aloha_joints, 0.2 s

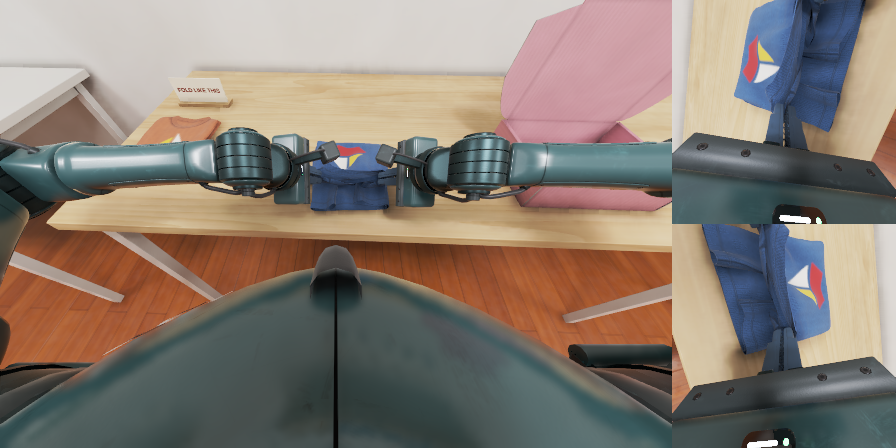R joints 89 53 -99 133 -138 59 -2, 451 -104 836, 63 34 -70, 74 0 67, 3. L joints 78 39 -86 128 -140 72 -3, 454 44 838, 62 -33 -71, -75 0 -66, 4. Torso joints 250. Base. Head 0 55. Camera 101 0 1167, 57 0 -82, 0 -100 0
[1.362, 0.689, -1.505, 2.243, -2.442, 1.257, -0.051, 0.04, 1.559, 0.924, -1.732, 2.325, -2.415, 1.029, -0.043, 0.02, 0.250, 0.000, 0.000, 0.000, -0.001, 0.959]

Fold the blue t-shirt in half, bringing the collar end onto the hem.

[1.321, 0.693, -1.537, 2.269, -2.558, 1.257, -0.018, 0.05, 1.522, 0.924, -1.768, 2.352, -2.552, 1.037, 0.022, 0.01, 0.250, 0.000, 0.000, 0.000, 0.000, 0.959]
